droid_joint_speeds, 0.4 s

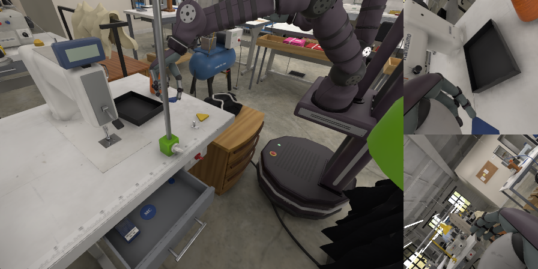R joints -47 10 1 133 34 -56 48, 522 96 1102, 55 83 5, 83 -55 11, 114, tips 15 -24 137, 21 109 141, 4 109 141, -13 110 136, -28 111 118. L joints 37 29 2 70 -43 45 4, 513 747 881, -34 23 -91, -84 -50 19, 27, tips 15 -8 139, 15 -65 140, 6 -35 75, -9 -32 66, -23 -33 59. Torso joints 366. Camera 77 1134 1196, 45 -62 -64, -78 -62 4

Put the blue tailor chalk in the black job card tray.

[0.00, 0.00, 0.00, 0.00, 0.00, 0.00, 0.00, 0.00, 0.000, 0.000, 0.000, 0.000, 0.000, 0.000, 0.000, 0.000, 0.000, 0.000, 0.000, 0.000, 0.000, 0.000, 0.000, -0.03, 0.41, 0.15, -0.39, -0.21, -0.29, -0.14, 0.78, 0.000, 0.000, 0.000, 0.000, 0.000, 0.000, 0.000, 0.000, 0.000, 0.000, 0.000, 0.000, 0.000, 0.000, 0.000, -0.001]
